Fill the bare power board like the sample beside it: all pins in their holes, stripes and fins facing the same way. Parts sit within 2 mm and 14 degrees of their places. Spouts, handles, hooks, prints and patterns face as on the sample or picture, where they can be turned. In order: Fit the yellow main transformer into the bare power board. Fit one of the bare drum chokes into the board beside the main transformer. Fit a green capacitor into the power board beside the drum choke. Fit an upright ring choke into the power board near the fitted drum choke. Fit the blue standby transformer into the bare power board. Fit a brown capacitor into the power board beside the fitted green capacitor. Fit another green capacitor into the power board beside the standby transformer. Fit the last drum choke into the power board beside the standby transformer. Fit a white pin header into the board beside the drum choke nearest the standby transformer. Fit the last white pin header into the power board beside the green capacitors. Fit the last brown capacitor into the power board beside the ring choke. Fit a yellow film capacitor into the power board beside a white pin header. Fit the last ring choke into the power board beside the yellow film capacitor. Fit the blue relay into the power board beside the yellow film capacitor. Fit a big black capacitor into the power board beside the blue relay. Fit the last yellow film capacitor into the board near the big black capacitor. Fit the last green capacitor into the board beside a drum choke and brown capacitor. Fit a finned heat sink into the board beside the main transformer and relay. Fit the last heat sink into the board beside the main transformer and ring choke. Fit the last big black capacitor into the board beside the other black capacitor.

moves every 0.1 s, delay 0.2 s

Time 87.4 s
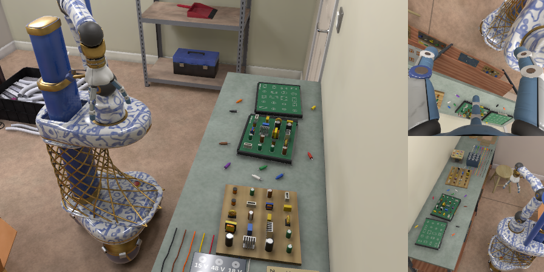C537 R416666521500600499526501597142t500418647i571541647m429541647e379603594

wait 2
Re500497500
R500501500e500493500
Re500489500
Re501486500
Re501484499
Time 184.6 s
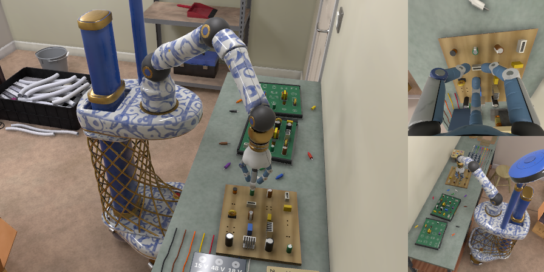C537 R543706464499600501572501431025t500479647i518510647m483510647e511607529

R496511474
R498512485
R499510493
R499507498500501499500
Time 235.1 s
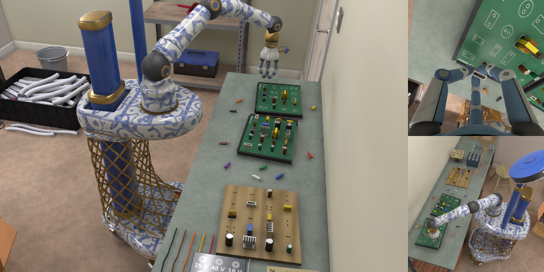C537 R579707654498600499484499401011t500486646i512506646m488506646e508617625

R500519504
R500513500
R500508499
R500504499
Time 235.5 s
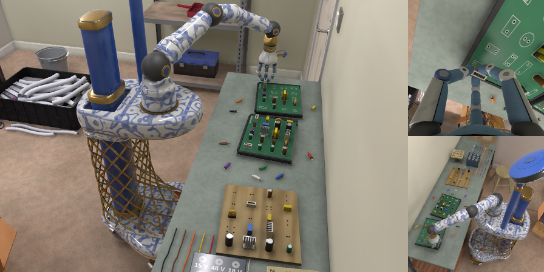C537 R579716659498600500484499401011t500486646i512506646m488506646e509625629

hold
R500500500
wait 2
R500501499500501499500
R500502499500501498500
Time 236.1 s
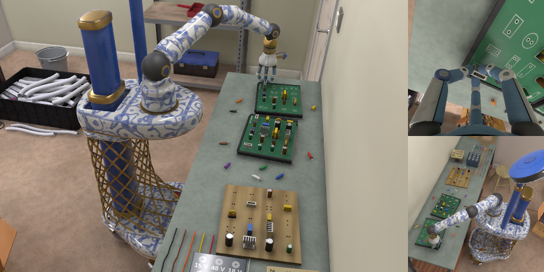C537 R579718659498600500484500401011t500486646i512506646m488506646e510626629

R500503499
R500504500
R500504500
R500504500
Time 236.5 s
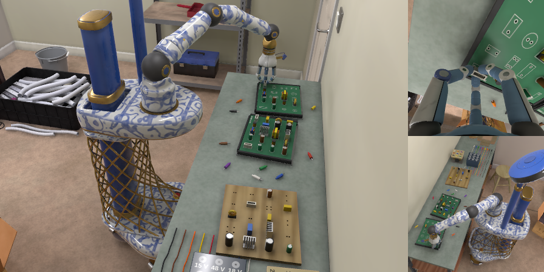C537 R579719658500600500483500401011t500486646i512506646m488506646e509626630

R499504500
R500504500
R500504500i491497495m509497495
R500504500
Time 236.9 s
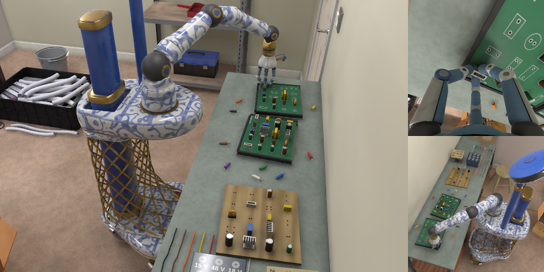C537 R579720658500600500483500401011t500486646i512506646m488506646e509627630

hold
R500500500
hold
hold
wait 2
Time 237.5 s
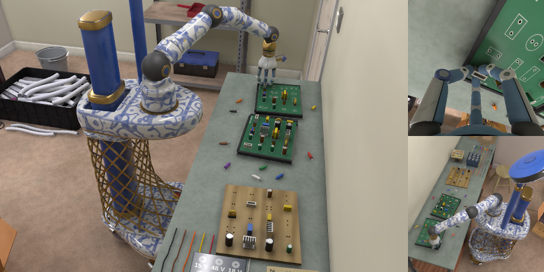C537 R579721659500600500483500401011t500487645i512507646m488507646e509627630

hold
Rt500504498i492497497m508496497
Rt500502499i497499499m503499499
Rt500499500i501500500m500500499
Ri501500500m499501500
Rt500498500i501501500m499501500
Rt500498500i501501500m498501500
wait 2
R500499499t500499500i501501500
R500498499t500498500m499501500
R500497500t500498501i502501501
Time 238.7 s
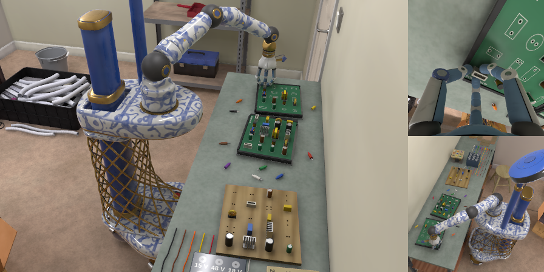C537 R579721659500600500483500401017t500484646i515508646m485508646e509627630

Rt500498501m499501501
R499498500i501501500
hold
R500499500
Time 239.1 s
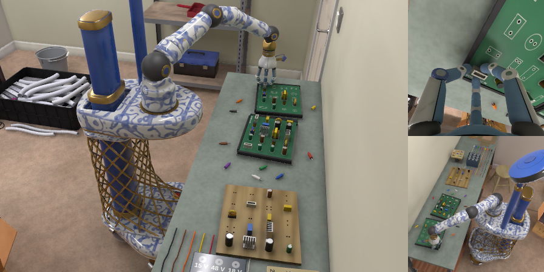C537 R579721658500600500483500401021t500481646i516509647m484509646e509627630

hold
hold
R500496500
R500491500
R500484500
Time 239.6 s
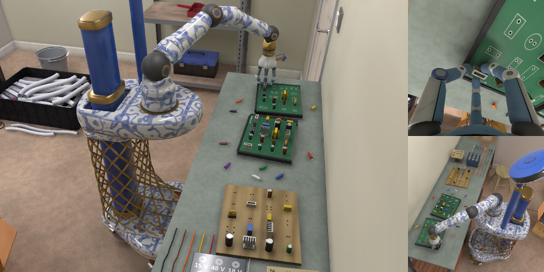C537 R579720658500600500483500401022t500481646i516510646m484510647e509627630

R499479497t500499500i501500500m499500500
R497477486500501500500
R494478472500503500500t500499500
R492483458500504500500
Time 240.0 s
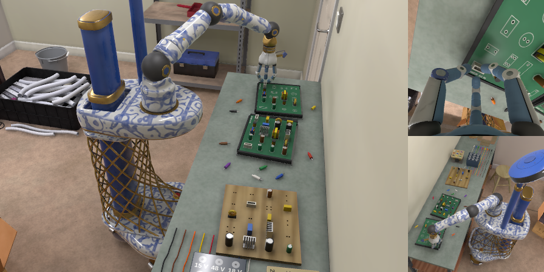C537 R579714658500600500483500401022t500481646i516510646m484510647e508623629

R491489450500504500500
R490494446500503500500
R489497445499503501500
R489498445499503501500
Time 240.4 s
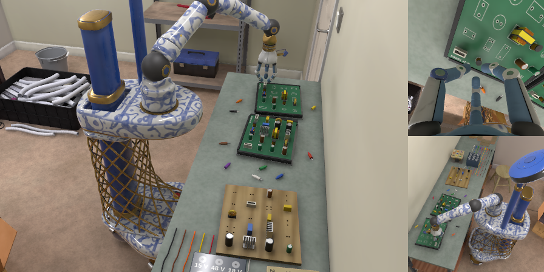C537 R576707643501600500479501402023t500480646i517510646m483510647e504611624

R490499445499504500500
R489499445500504500500e498484482
R489499446500503501500
R490499446499503501500
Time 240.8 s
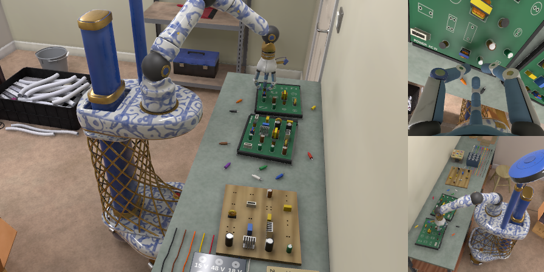C537 R572707620501600500474500403023t500480646i517510646m483510647e502600615

R490499446499504500500
R489500446499504500500
R489500446500503500500
R490499445500503501500
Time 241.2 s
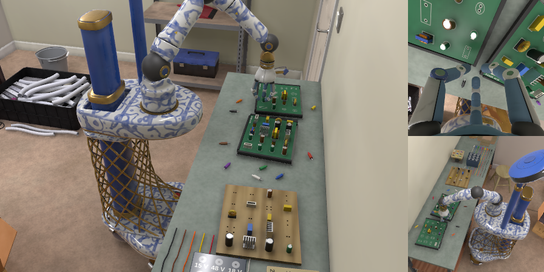C537 R567706597501600500469500405023t500480646i517510646m483510647e502595606

R490499446499504501500
R490499446499504500500
R489500446500504500500
R489499445500503500500
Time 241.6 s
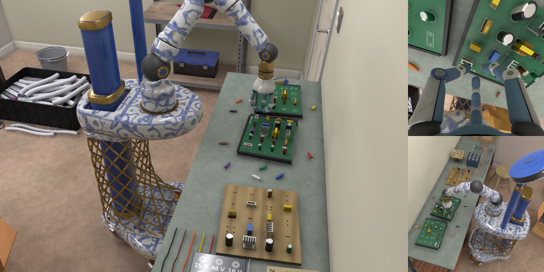C537 R563706577500600500465500406023t500480646i517510646m483510647e504591596

R490499446500503500500
R490499446499503500500
R490500445499504500500
R489499445499504500500e511505477
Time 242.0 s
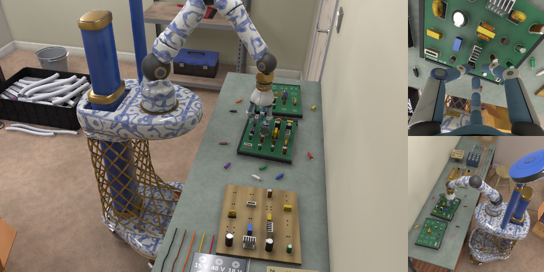C537 R558706552501600501460501408023t500480646i517510646m483510647e507590585

R489499446500504500500
R490500447500503500500
R490500446499503500500
R489499446499504500500
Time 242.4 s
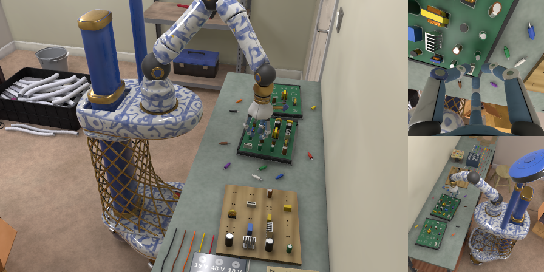C537 R554706529500600500455500411023t500480646i517510646m483510647e511591575

R489499446500504500500
R490499445500503500500
R490500446499503500500
R490500446499504500500
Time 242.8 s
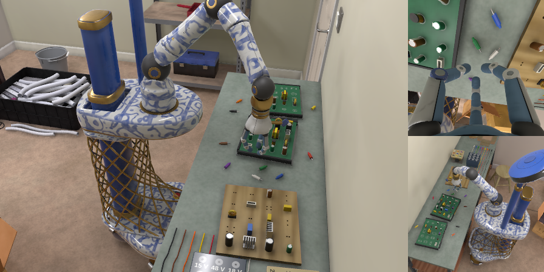C537 R549706506500600500451500413023t500480646i517510646m483510647e514595562

R489501446500504500500
R490502446500503500500
R490504448499503500500
R491506455499504499500
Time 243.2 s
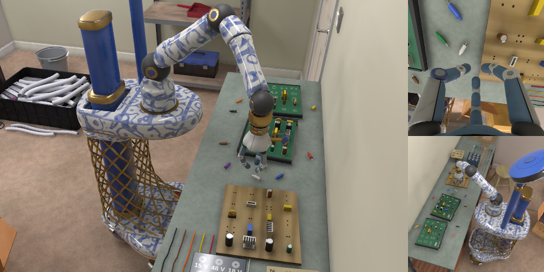C537 R545706483500600501446500416023t500480646i517510646m483510647e517602547

R493508462499504499500
R495510474499503500500
R497512485499503500500
R499510494499504500500e504510496
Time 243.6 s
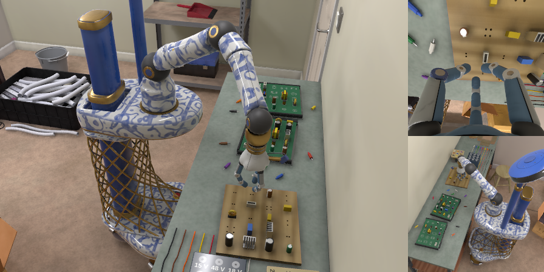C537 R541708464500600501442501419023t500480646i517510646m483510647e517611533

R500507498e504507500
R501503500500502500500
R500501500
hold
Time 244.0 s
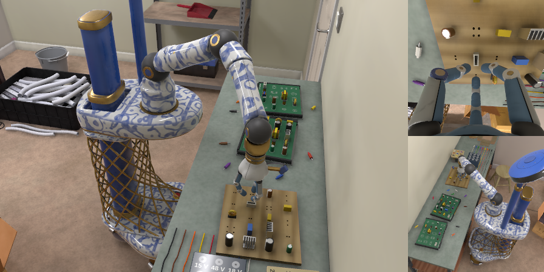C537 R541712459500600500438500421023t500480646i517510646m483510647e518615530

hold
hold
R499504500
R499508500499500499500
R499512500
